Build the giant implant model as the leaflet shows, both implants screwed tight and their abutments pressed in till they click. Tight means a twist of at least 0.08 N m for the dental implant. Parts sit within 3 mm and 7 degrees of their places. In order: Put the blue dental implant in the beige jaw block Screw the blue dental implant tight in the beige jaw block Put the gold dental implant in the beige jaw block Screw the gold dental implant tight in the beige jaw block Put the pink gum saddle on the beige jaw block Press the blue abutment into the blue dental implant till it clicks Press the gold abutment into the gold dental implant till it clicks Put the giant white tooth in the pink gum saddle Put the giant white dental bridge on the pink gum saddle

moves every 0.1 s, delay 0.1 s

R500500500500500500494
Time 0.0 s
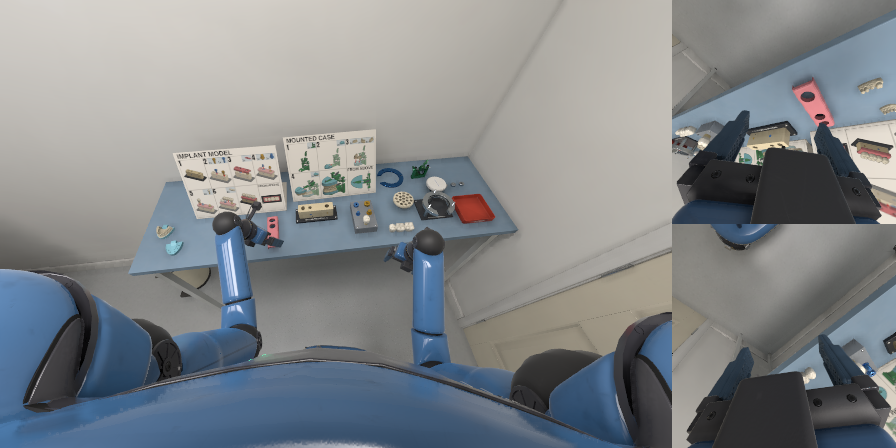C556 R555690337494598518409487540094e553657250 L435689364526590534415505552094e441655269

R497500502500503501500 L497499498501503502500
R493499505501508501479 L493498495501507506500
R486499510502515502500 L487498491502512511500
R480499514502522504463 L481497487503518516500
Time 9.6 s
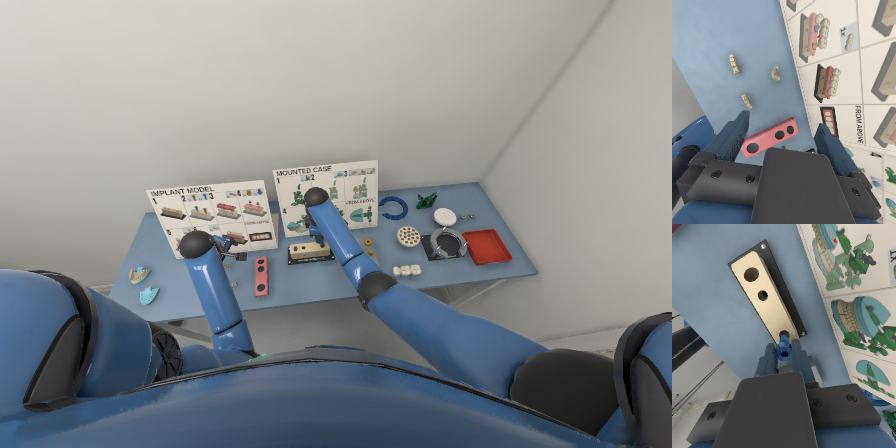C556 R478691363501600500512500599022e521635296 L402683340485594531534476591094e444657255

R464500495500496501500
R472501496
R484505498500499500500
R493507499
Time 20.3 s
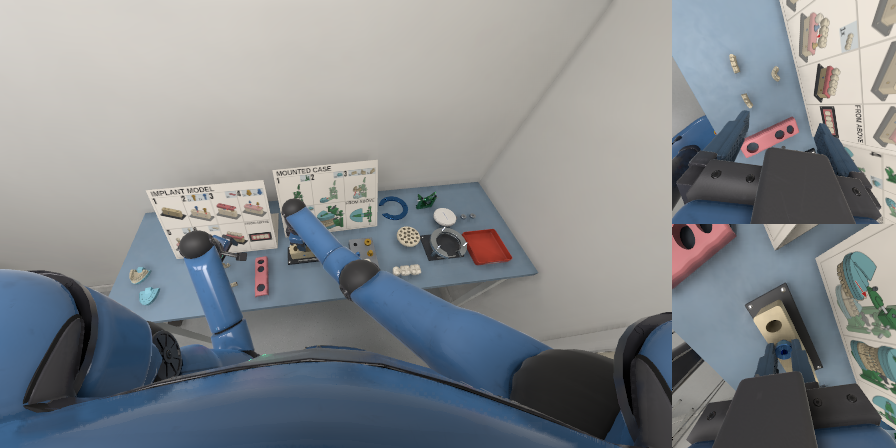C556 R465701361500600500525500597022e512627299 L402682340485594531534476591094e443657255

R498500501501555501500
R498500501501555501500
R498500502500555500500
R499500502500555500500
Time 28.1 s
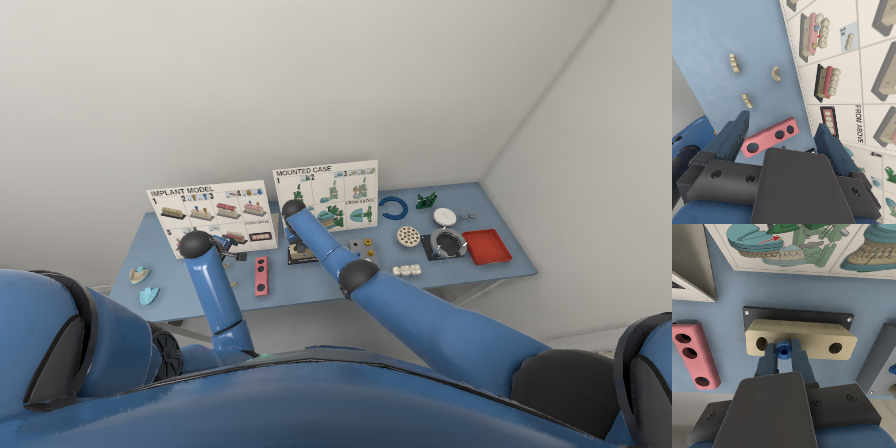C556 R465702361500600499598500518022e512627299 L402682340485594531534476591094e444657255

R499499502501555500500
R499499502501555500500
R499499502501555500500
R500499502501555500500
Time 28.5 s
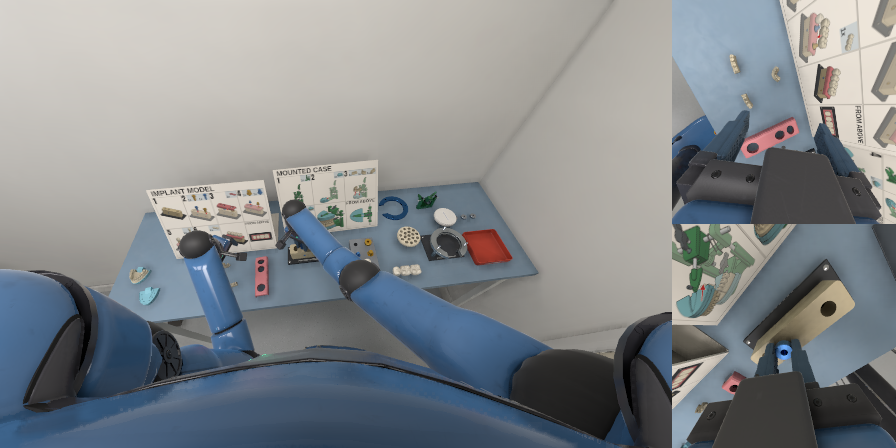C556 R465703361500600500579500439022e512627299 L402683340485594531534476591094e444657255

R500499502501555500500
R500499502500555500500
R500499501500554500500
R501499501501554499500
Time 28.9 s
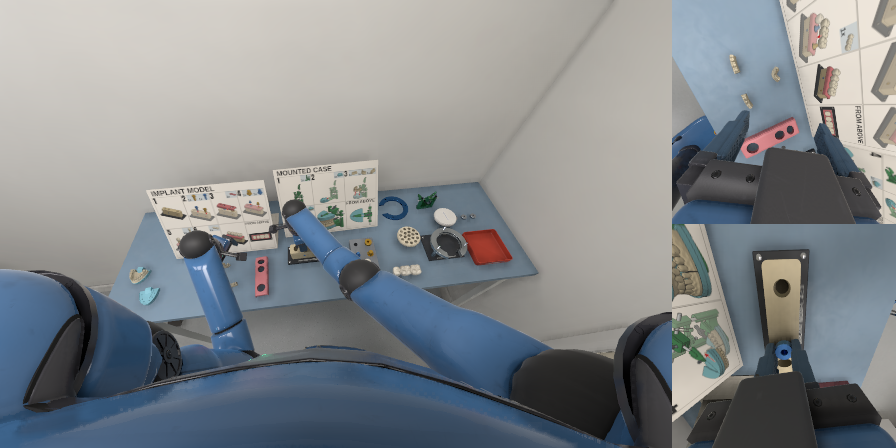C556 R465703361500600500508500400022e512627299 L402683340485594531534476591094e444657255

R501499501500553499500
R501499501500546500500
R501499500500535500515
R500499500500519500508
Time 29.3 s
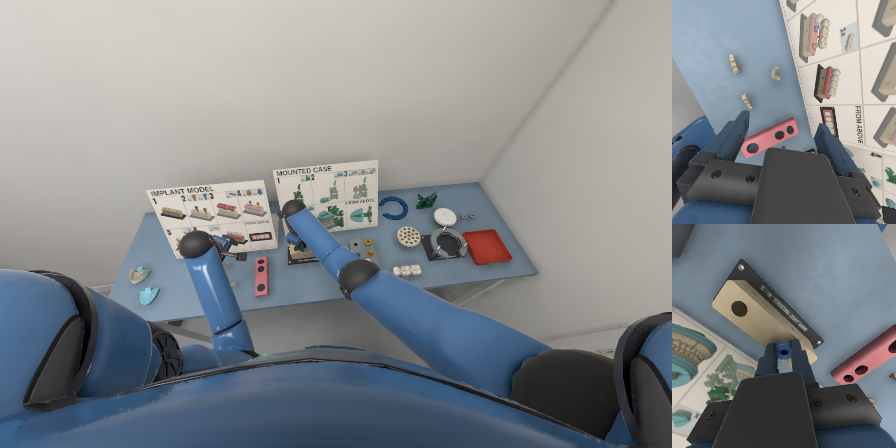C556 R465703361500600500443500418022e512627299 L402683340485594531534476591094e444657255

hold
R500499500500501500500
R501500499500498500500
R500500499500486500500
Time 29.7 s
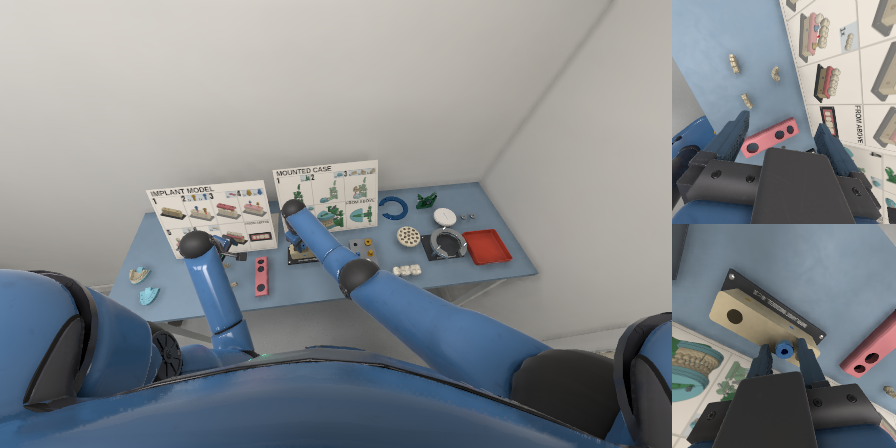C556 R465702361500600500440500420030e512627299 L402683340485594531534476591094e444657255

R500500500500472500500
R500500500500459500500
R500500500500450500500
R500500500500446500500
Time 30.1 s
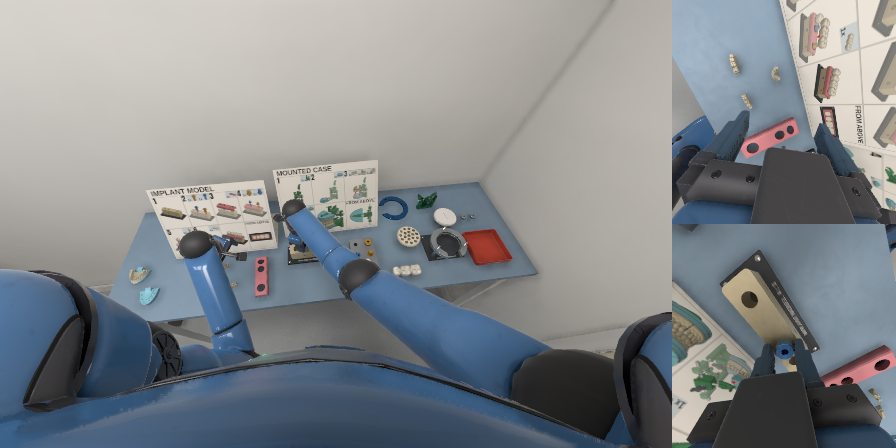C556 R465703361500600500493500400030e512627299 L402683340485594531534476591094e444657255

R500500500500446500500
R500500499500446500500
R500499500500445500500
R500499500500445500500
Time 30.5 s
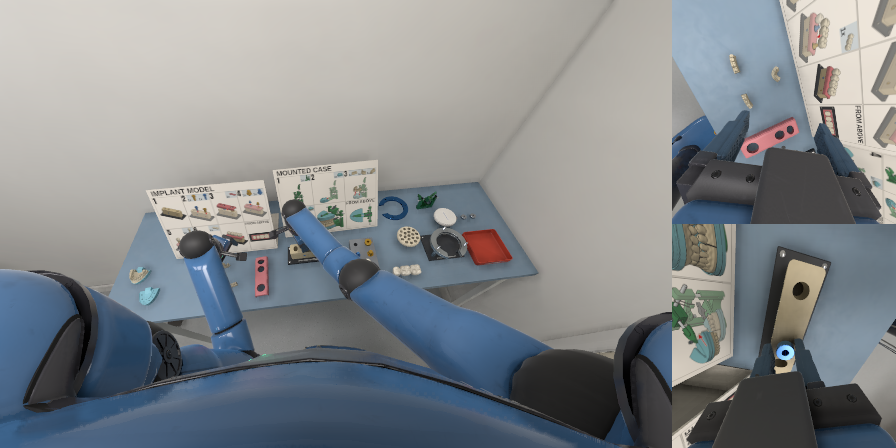C556 R465703361500600500569500428030e512627299 L402683340485594531534476591094e444657255

R500500500500445500500
R501500499500445500500
R501500500500445500500
R500500500500446500500
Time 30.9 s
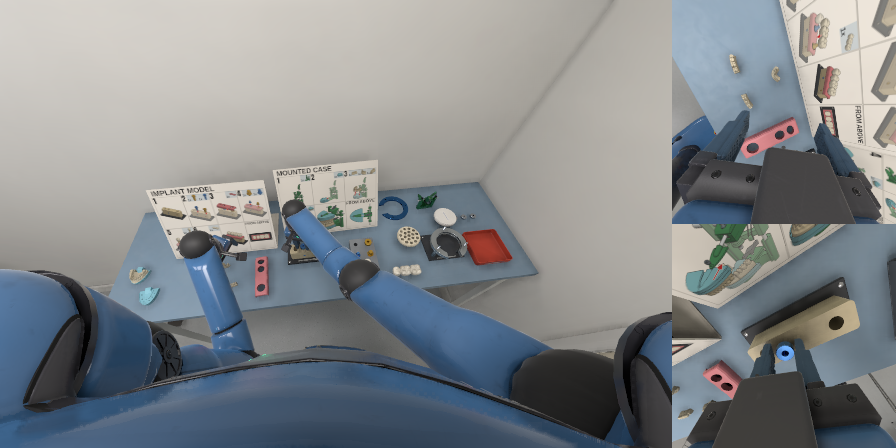C556 R465703361500600500600500503030e512627299 L402683340485594531534476591094e444657255

R500499500500446500500
R500499499500445500500
R500500500500445500500
R500500500500445500500
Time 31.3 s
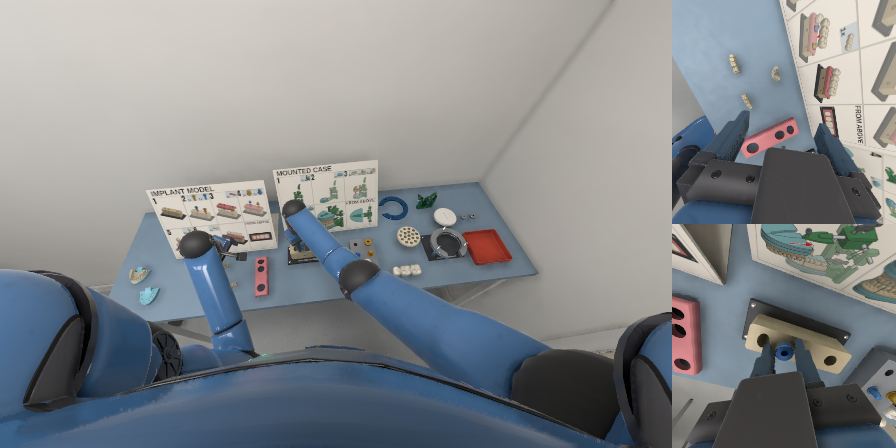C556 R465703361500600500572500569030e512627299 L402683340485594531534476591094e444657255

R500500500500446500500
R500500500500446500500
R500499500500445500500
R500499500500445500500
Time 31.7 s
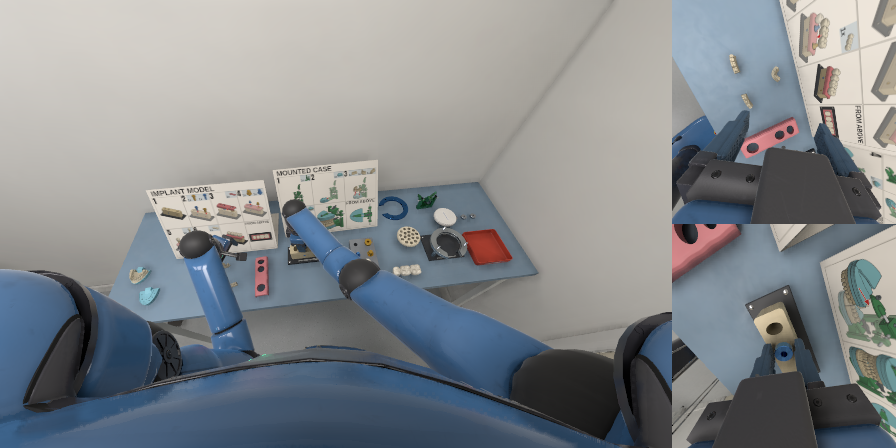C556 R465703361500600500487500599030e512627299 L402683340485594531534476591094e444657255

R500500500500446500500
R500500500500446500500
R500499500501445500500
R500499499501445500500
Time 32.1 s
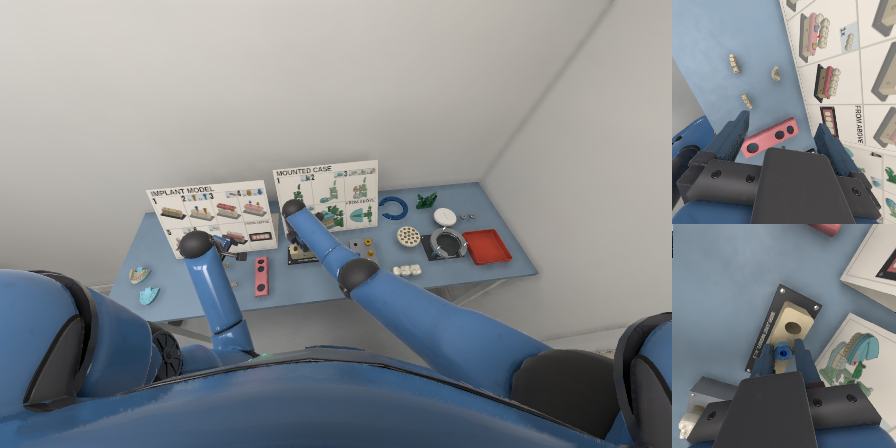C556 R465703362500600500418500558030e512627299 L402683340485594531534476591094e444657255

R500500499500447500500
R500500500500455500500
R500500500500465500500
R501500500500481500500
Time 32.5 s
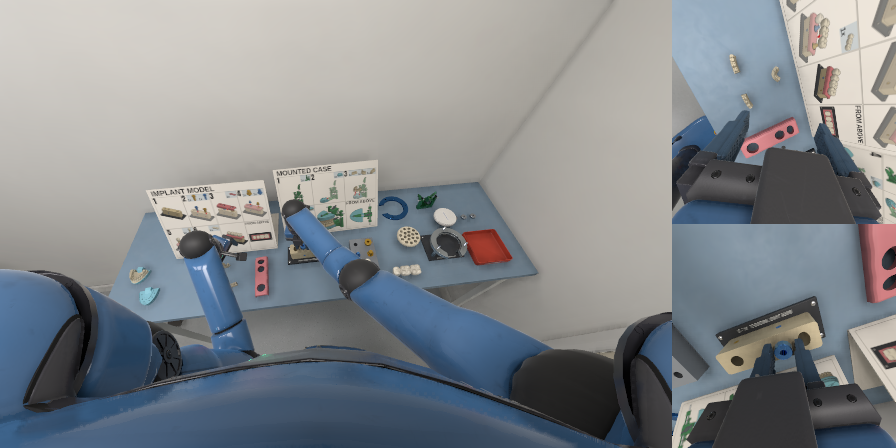C556 R465703361500600500400500493030e512627299 L402683340485594531534476591094e444657255

R500500500500494500500
hold
R500499500500500500470
hold
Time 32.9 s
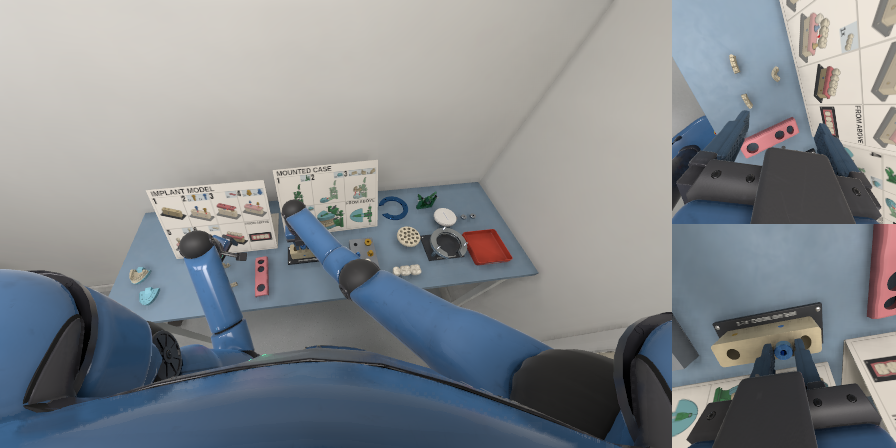C556 R465703361500600500401500487030e512627299 L402683340485594531534476591094e444657255

hold
hold
hold
hold
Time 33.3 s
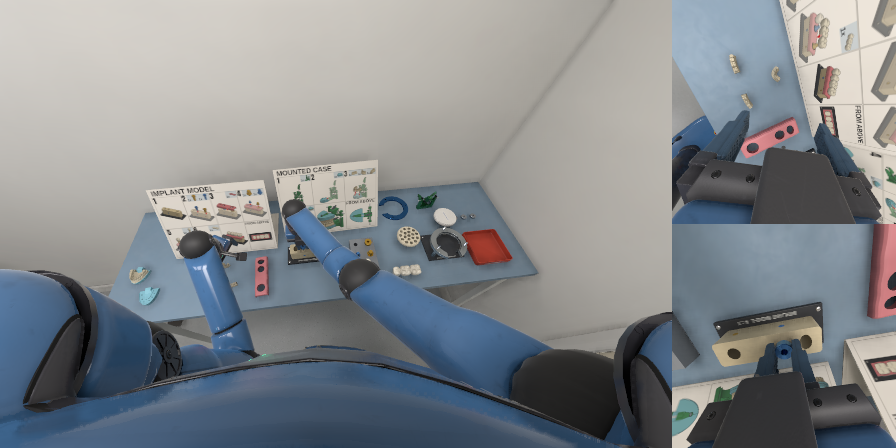C556 R465703362500600500401500487022e512627299 L402683340485594531534476591094e444657255

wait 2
R500500499500514500500
R500500499500529500500
R499500499500541500500
R499500499500550500500
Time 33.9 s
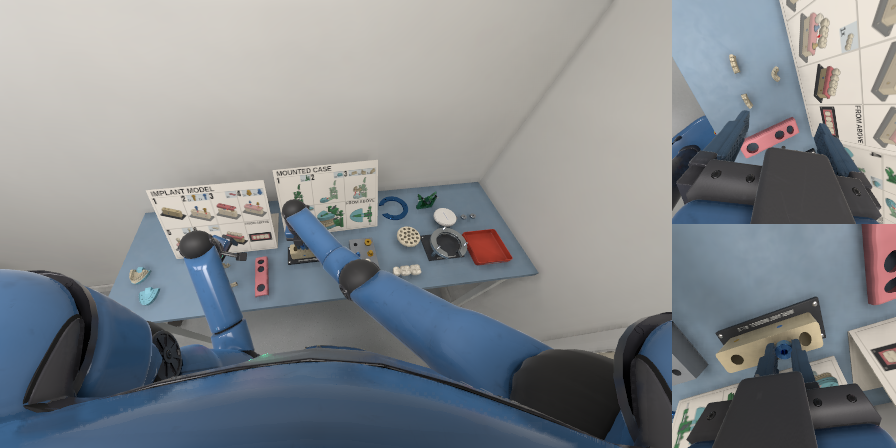C556 R465703361500600500401500517022e512627299 L402683340485594531534476591094e444657255

R499500499500554500500
R499500500500555500500
R499500500500554500500
R498500500500554500500
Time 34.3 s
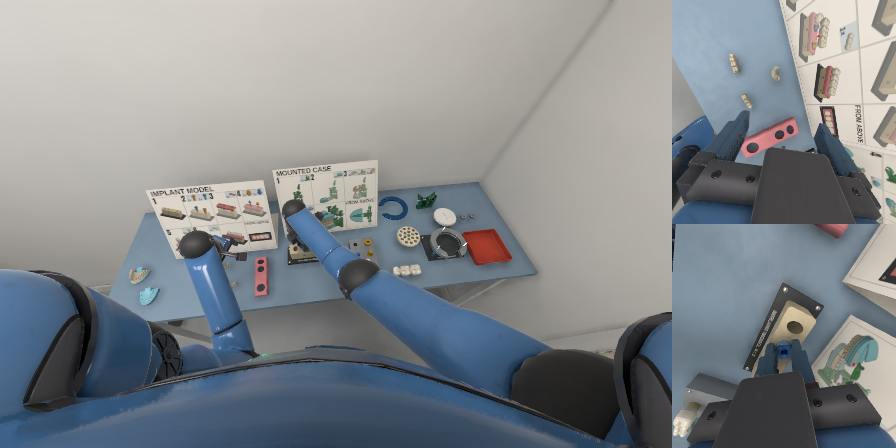C556 R465703361500600500437500577022e512627299 L402683340485594531534476591094e444657255

R498500500500555500500
R498500500500555500500
R498500501500555500500
R498500501501555500500
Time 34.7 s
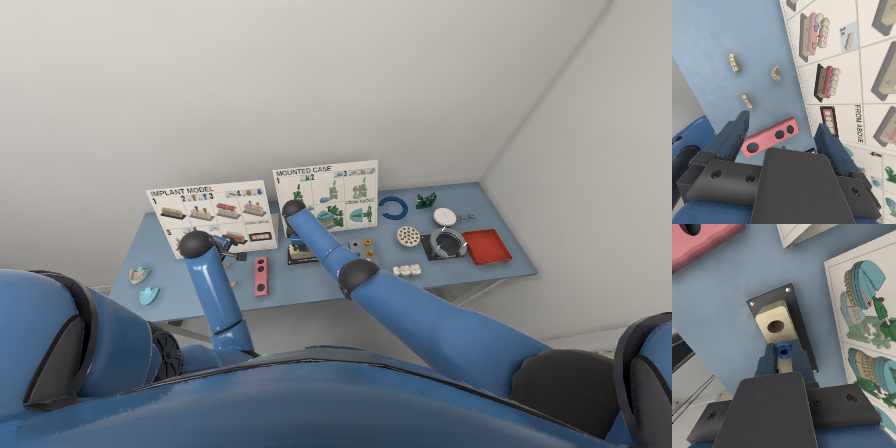C556 R465703361500600500514500599022e512627299 L402682340485594531534476591094e443657255

R498500501501554501500
R498500501501554501500
R498500502500555500500
R498500502500555500500
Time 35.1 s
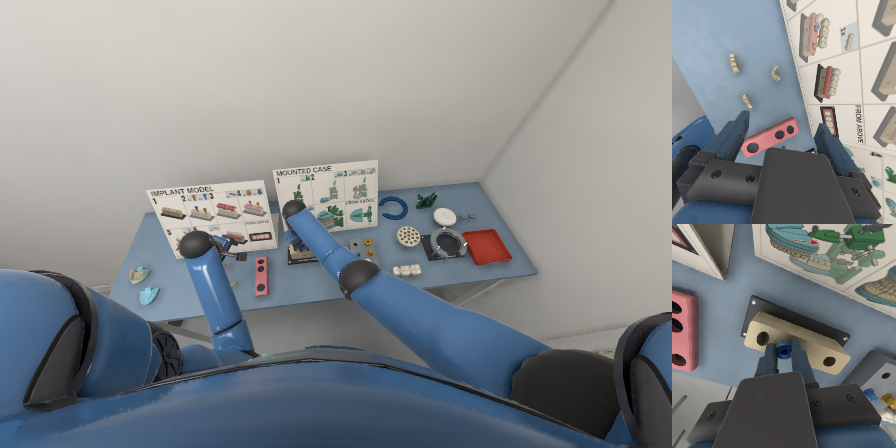C556 R465703361500600500588500547022e512627299 L402682340485594531534476591094e444657255

R499500502501555500500
R499500502501555500500
R499500502501555500500
R499500502501554500500
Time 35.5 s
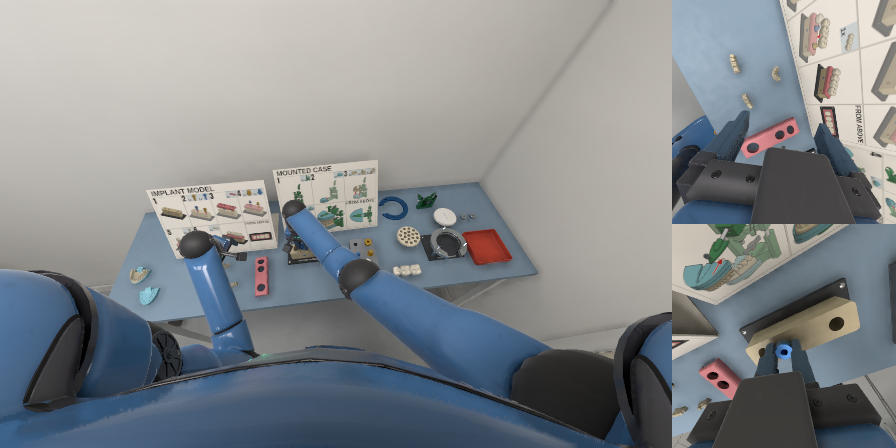C556 R465703361500600499594500466022e512627299 L402683340485594531534476591094e444657255

R500500502501554500500
R500500502501555500500
R500500502501555500500
R500500501500555500500
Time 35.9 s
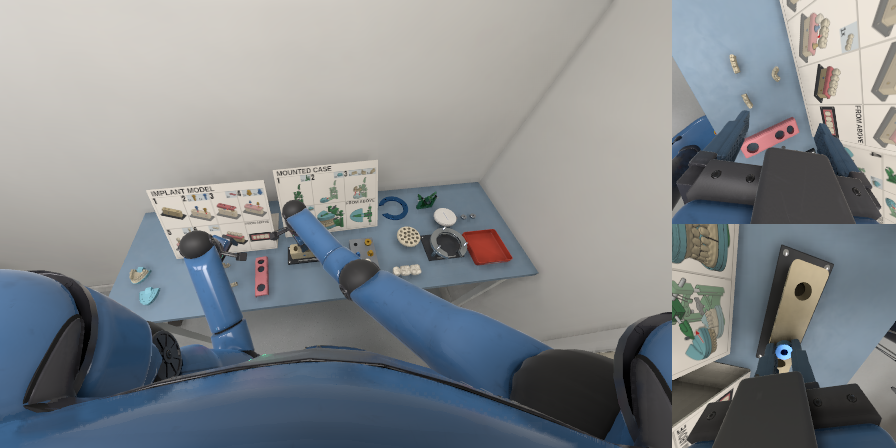C556 R465703361500600500548500412022e512627299 L402683340485594531534476591094e444657255

R500500501500555499500
R501500501500553499500
R501500501500545500500
R501500500500535500514
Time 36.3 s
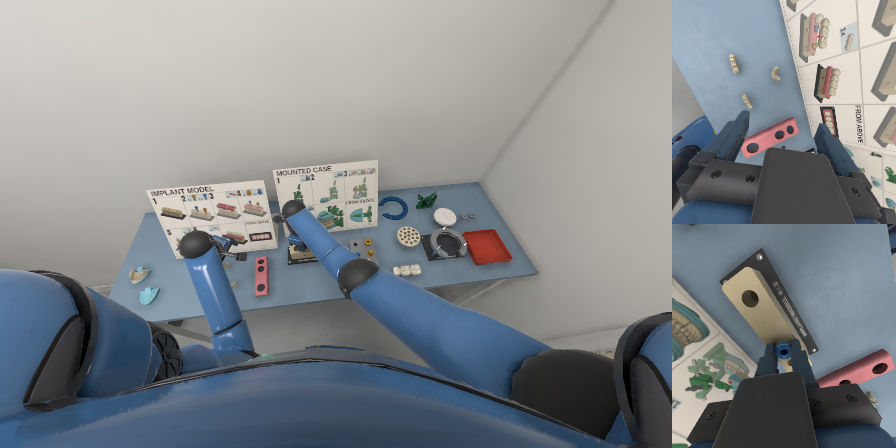C556 R465703361500600500460500408022e512627299 L402683340485594531534476591094e444657255

R500500500500519500508
R500500500500506500500
hold
hold
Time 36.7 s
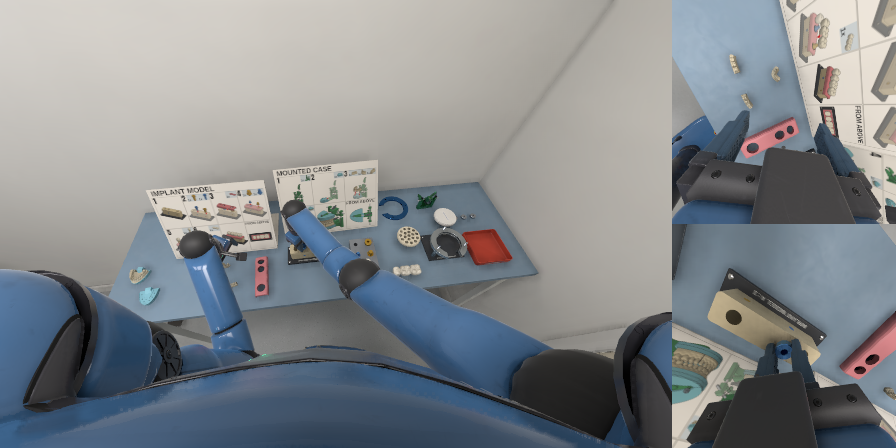C556 R465703361500600500439500421028e512627299 L402683340485594531534476591094e444657255

hold
R500500500500498500500
R500499500500486500500
R500499500500472500500
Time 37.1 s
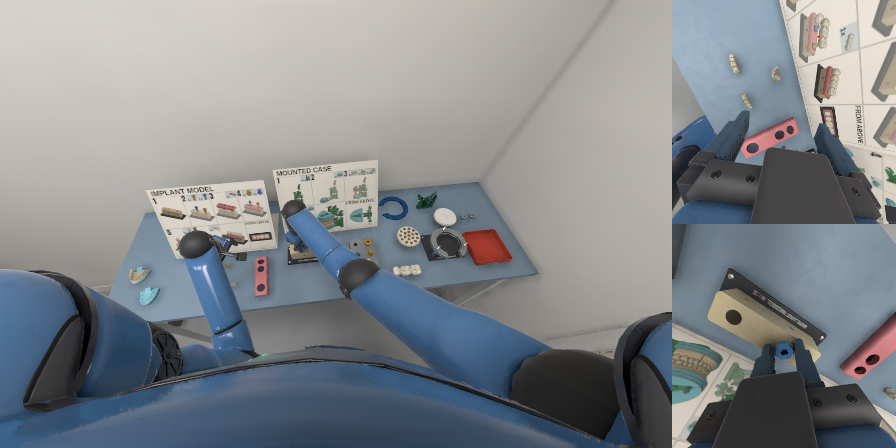C556 R465703361500600500442500419030e512627299 L402683340485594531534476591094e444657255

R500500500500459500500
R500500499500450500500
R500499499501447500500
R500500500500446500500
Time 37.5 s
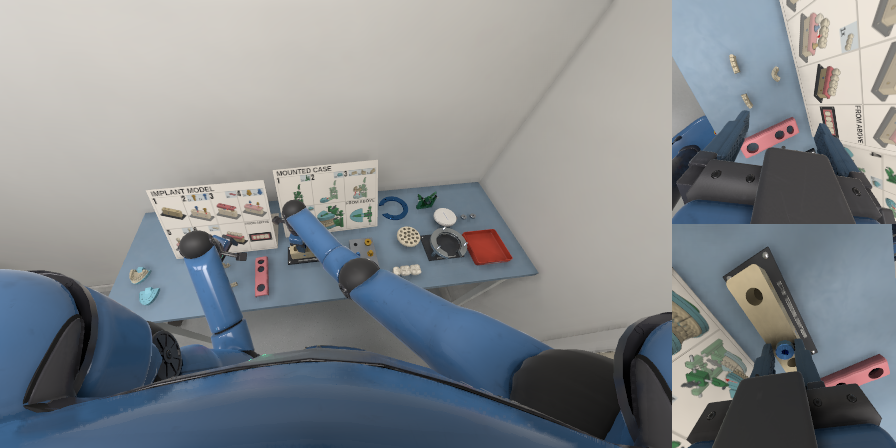C556 R465703361500600500503500400030e512627299 L402683340485594531534476591094e444657255

R501500500500445500500
R501500500500445500500
R500500500500445500500
R500499500500445500500
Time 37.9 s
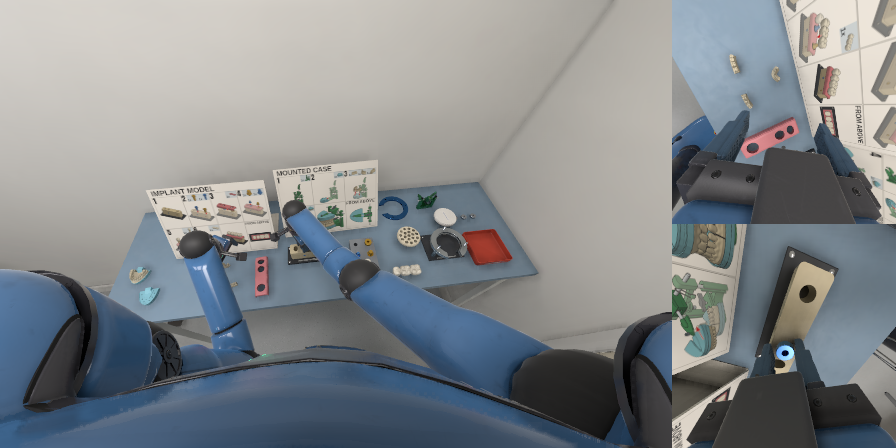C556 R465703361500600500569500428030e512627299 L402683340485594531534476591094e444657255

R500499499500446500500
R500500499500446500500
R500500500500445500500
R500500500500445500500
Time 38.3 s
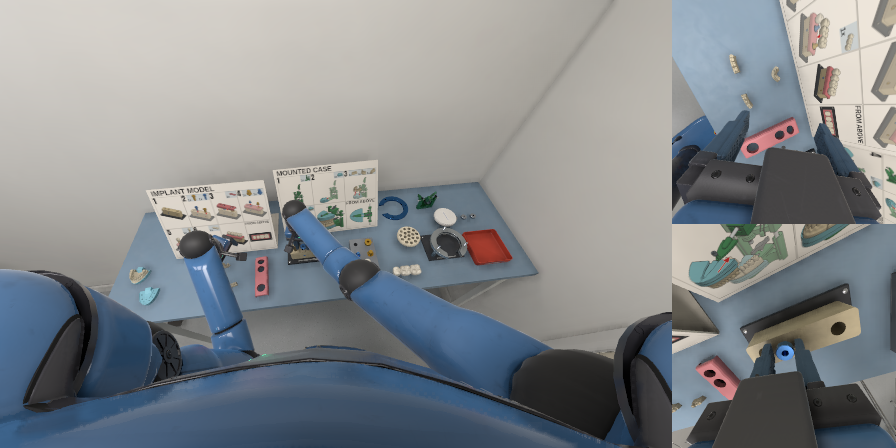C556 R465703361500600500600500502030e512627299 L402683340485594531534476591094e444657255

R500500500500445500500
R500500500500445500500
R500499500500446500500
R500499500500446500500
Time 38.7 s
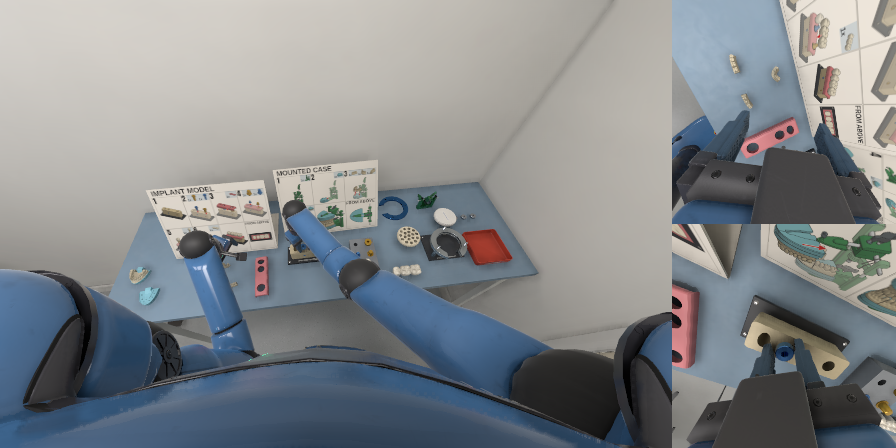C556 R465703361500600500557500582030e512627299 L402683340485594531534476591094e444657255

R500499500500445500500
R500500500501445500500
R500500500501445500500
R500500499500446500500
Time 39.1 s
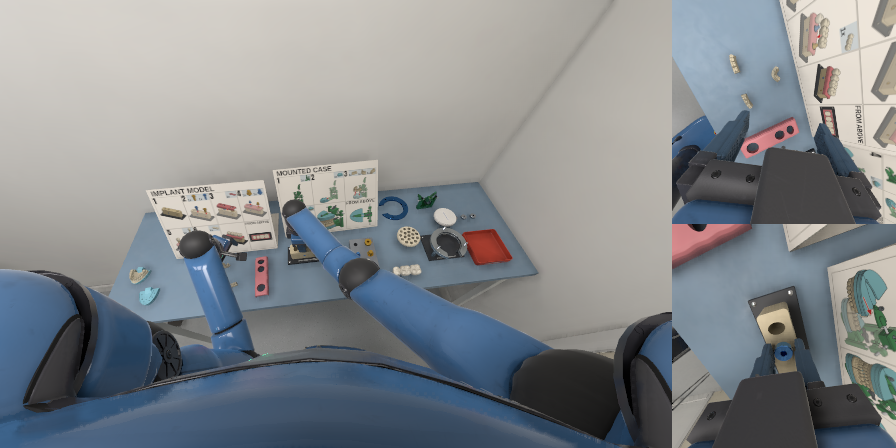C556 R465703361500600500477500597030e512627299 L402683340485594531534476591094e444657255

R500499500500446500500
R501500500500445500500
R501500500500445500500
R500500500500447500500
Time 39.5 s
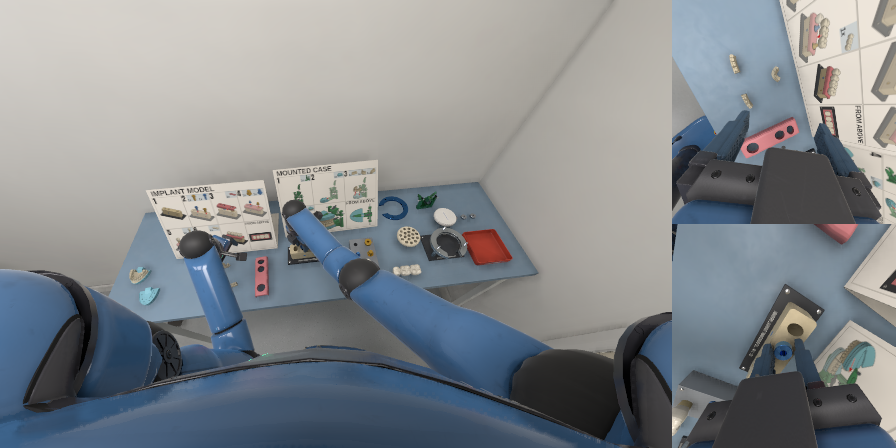C556 R465703361500600500418500557030e512627299 L402683340485594531534476591094e444657255

R500499500500455500500
R500499500500466500500
R500500499500481500500
hold
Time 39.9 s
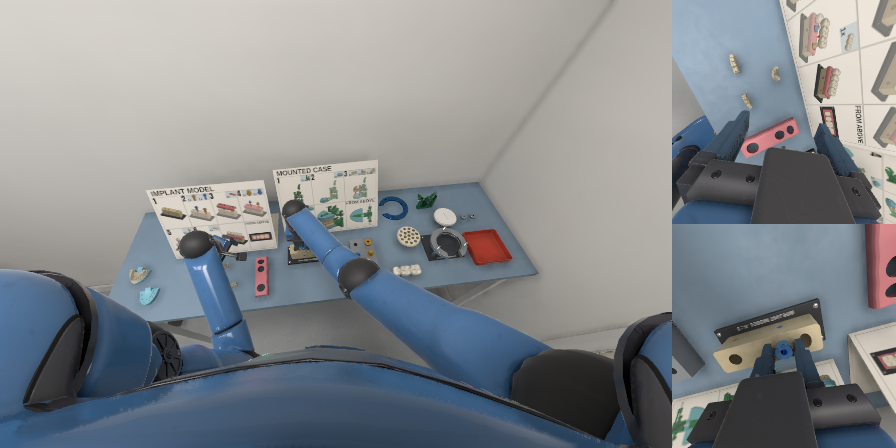C556 R465703361500600500401500490030e512627299 L402683340485594531534476591094e444657255

R500500500500499500500
R500499500500500500470
hold
hold
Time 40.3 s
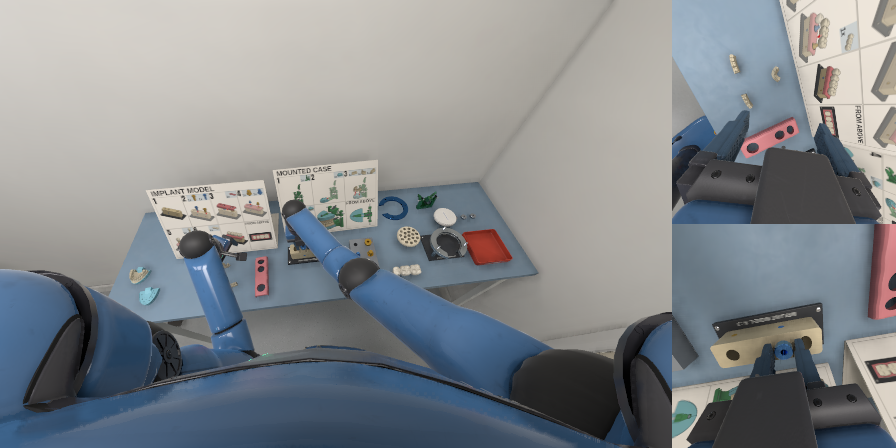C556 R465703361500600500401500487030e512627299 L402683340485594531534476591094e444657255

R500500500
hold
hold
hold
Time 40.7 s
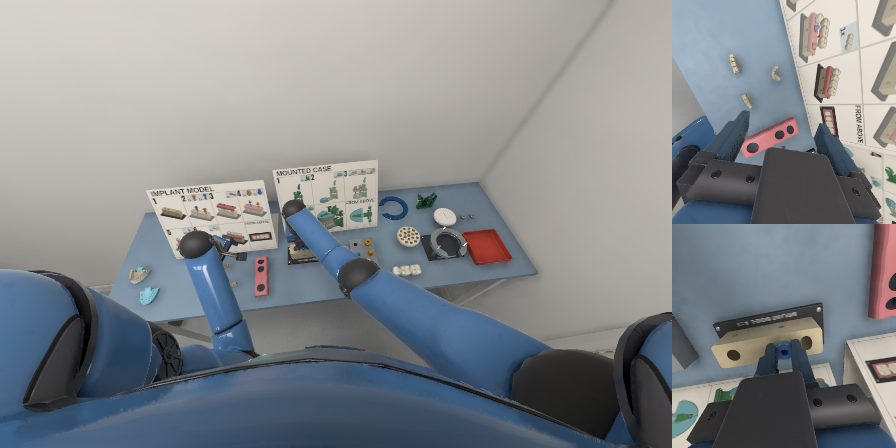C556 R465703361500600500401500488022e512627300 L402683340485594531534476591094e444657255

hold
R500500500500515500500
R500500500501532500500
R499500500501544500500
R499500500500551500500
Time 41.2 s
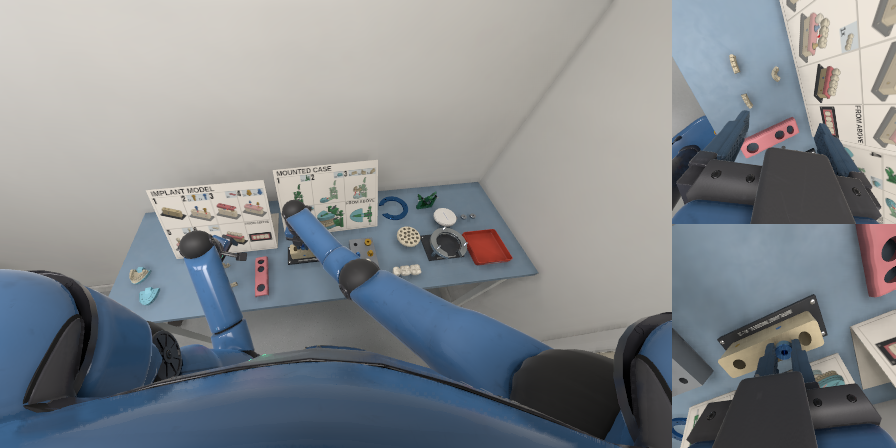C556 R465703361500600500404500529022e512627299 L402683340485594531534476591094e444657255

R499500500500553500500
R499500500500554500500
R499500500500555500500
R499500500500555500500
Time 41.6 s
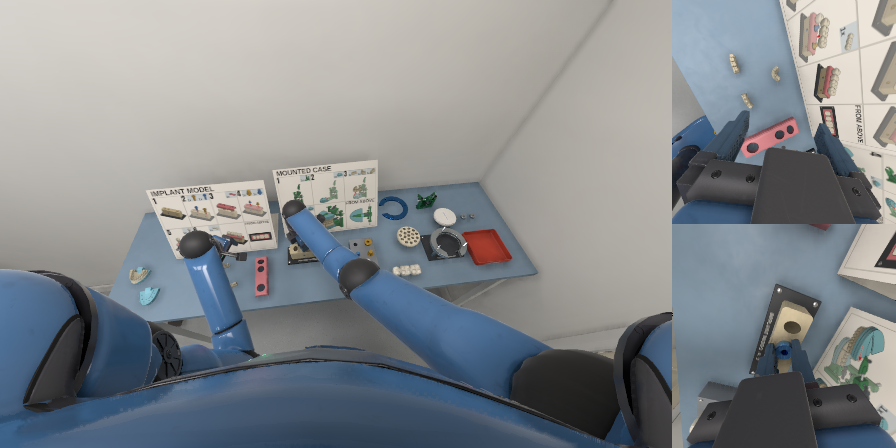C556 R465703361500600500456500590022e512627299 L402683340485594531534476591094e444657255

R499500500500555500500
R499500501500555500500
R499500501500554500500
R499500501501554500500
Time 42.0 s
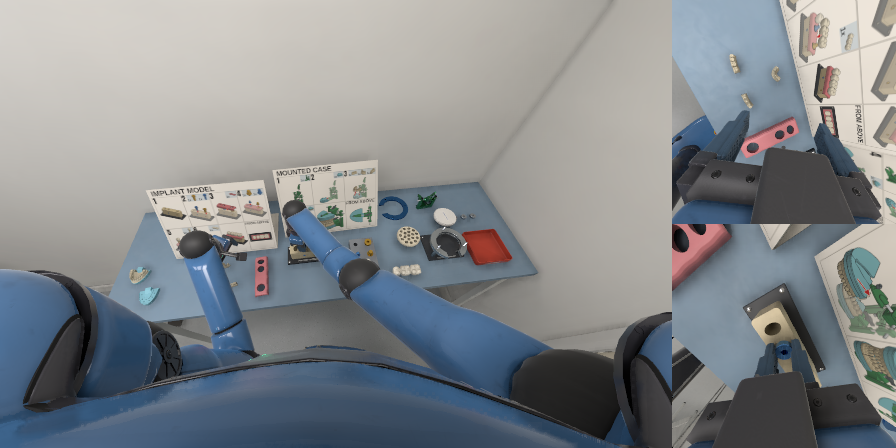C556 R465703361500600500537500593022e512627300 L402682340485594531534476591094e444657255

R499500501500555500500
R499500501500555500500
R499500501501555500500
R499500501501555500500
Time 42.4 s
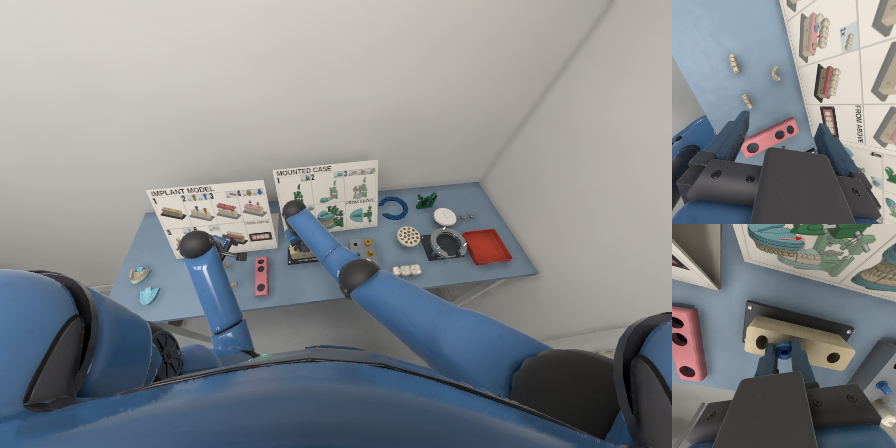C556 R465704361500600500594500535022e512627299 L402683340485594531534476591094e444657255

R499500501500555500500
R499500501500555500500
R499500501501555500500
R499500501501554500500
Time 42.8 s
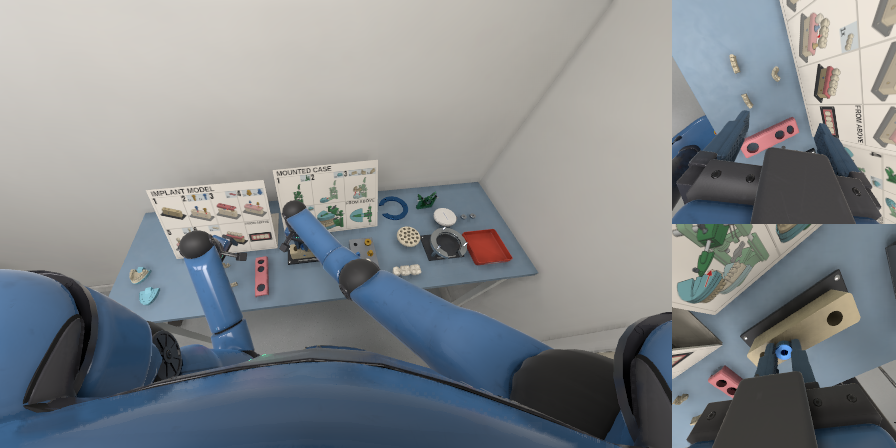C556 R465704361500600500593500463022e512627299 L402682340485594531534476591094e444657255

R500500501500554500500
R500500501500555500500
R500500501500555500500
R500500501500554500500
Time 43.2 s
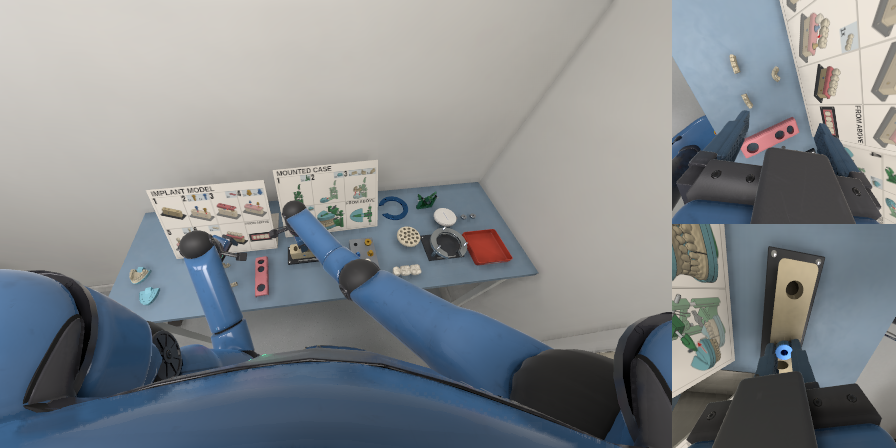C556 R465704361500600500535500406022e512627299 L402683340485594531534476591094e444657255

R500500501500547500500
R500500501500538500500
R500500501500522500500
hold
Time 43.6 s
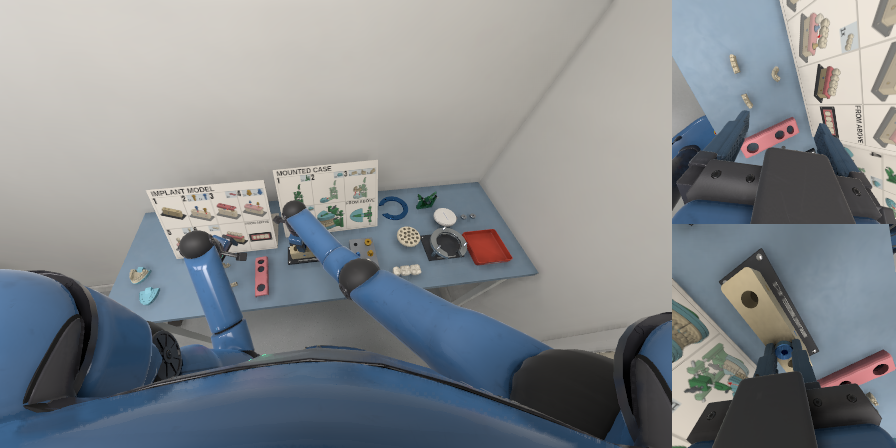C556 R465704361500600500473500404024e512627300 L402683340485594531534476591094e444657255

hold
R500500500500501500512
hold
hold
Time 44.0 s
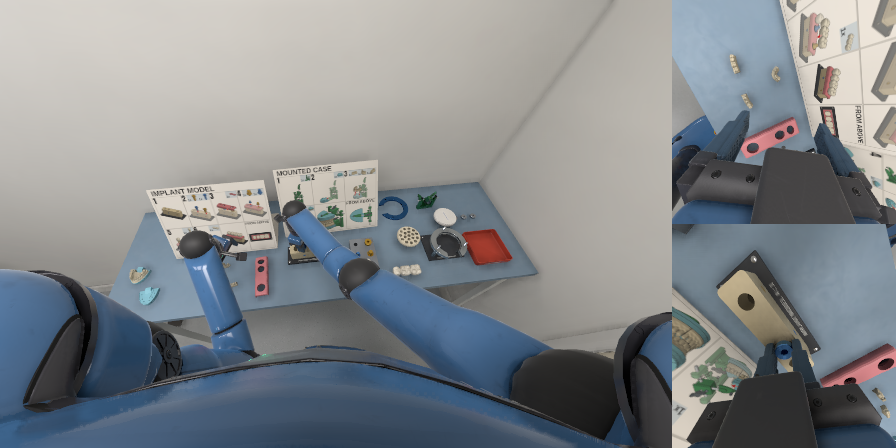C556 R465704361500600500470500405030e512627300 L402683340485594531534476591094e444657255

hold
hold
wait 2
R502491500501499500500
R504484501503497501500
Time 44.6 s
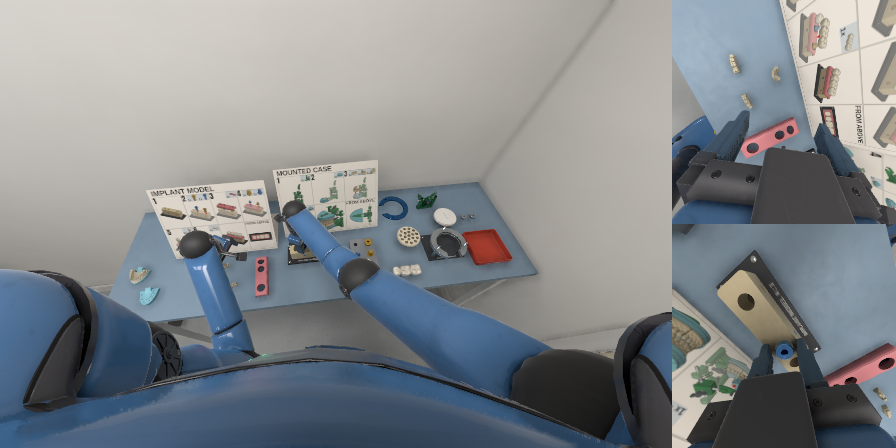C556 R465703361500600500470500405036e513628299 L402683340485594531534476591094e444657255

R513486504507490503500
R524490506512483505505
R532493507516478505500
R535495508518475504503
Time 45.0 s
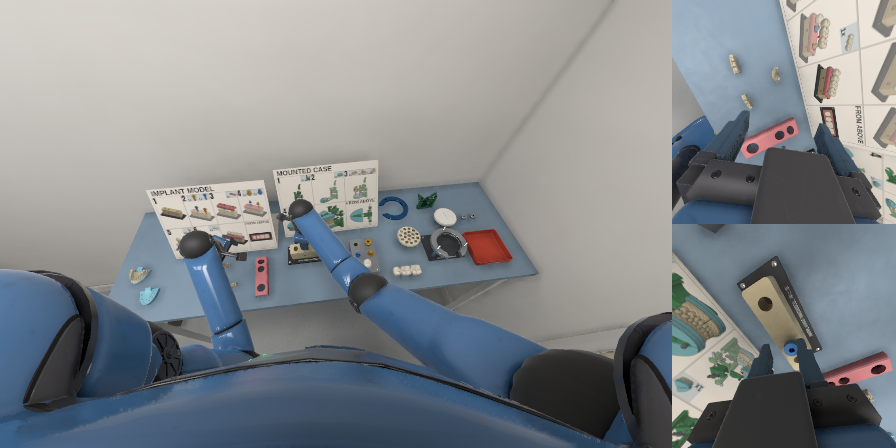C556 R472697363493599513488512401036e524641288 L402683340485594531534476591094e444657255

R539496508517473501500
R542497508515471497500
R545499508511470492500
R546500507508471488500
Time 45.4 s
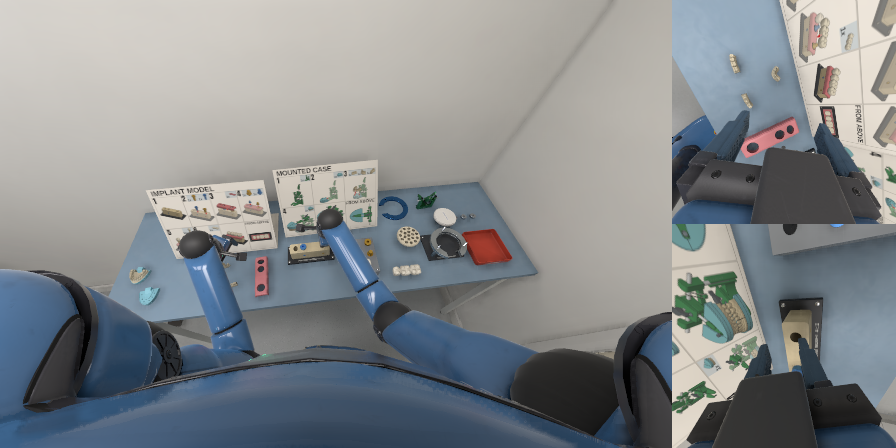C556 R489696367484594531529535411039e537649278 L402682340485594531534476591094e444657255

R546501505505471487500
R546503504501471486500
R545504503496471486500
R543505503491472487500
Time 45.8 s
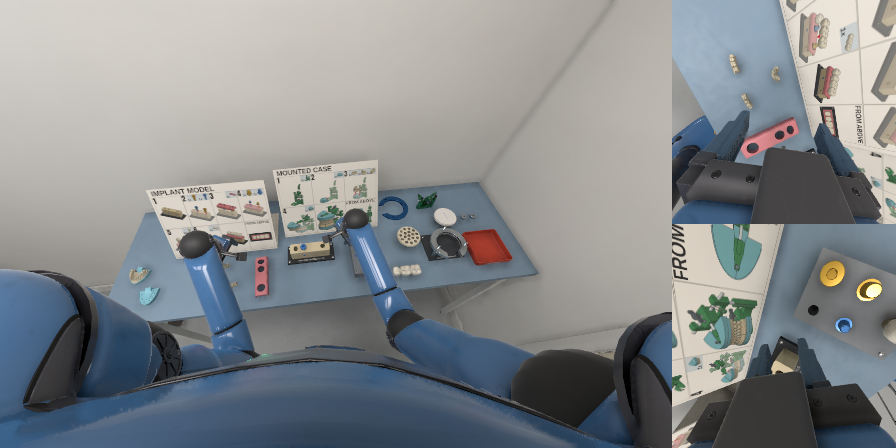C556 R510697369489595529570528435039e543650278 L402683340485594531534476591094e444657255

R540506502488474488500
R535506501486477490500
R528507500487481493500
R522508499490485495500
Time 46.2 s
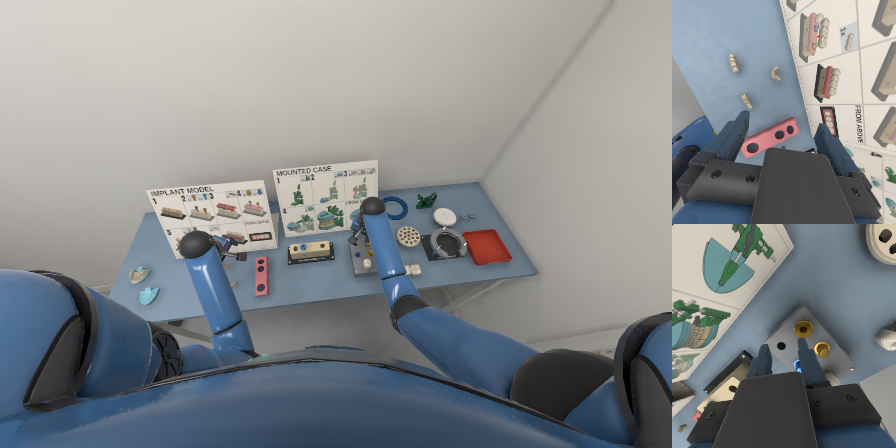C556 R526699370497600508593506463039e545646288 L402683340485594531534476591094e444657255

R514510499494491497500
R505510499497497498500
R501506500
R500501500500500500500
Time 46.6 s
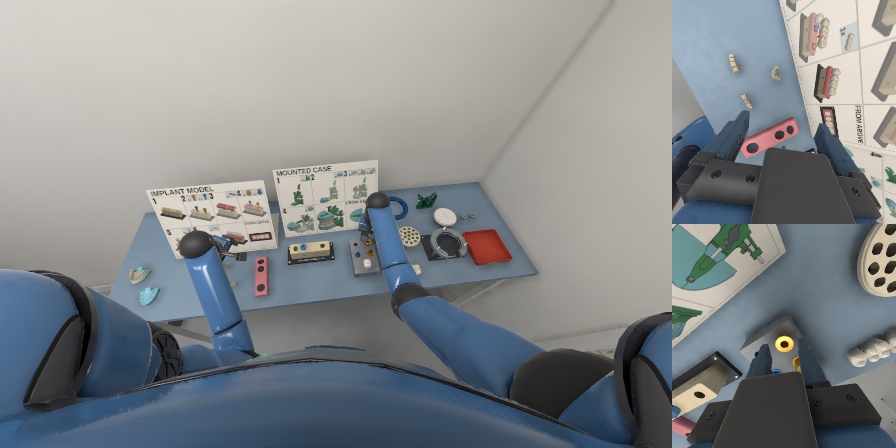C556 R531704370500600500596500474039e545644291 L402683340485594531534476591094e444657255

hold
hold
R500507500
R500512500
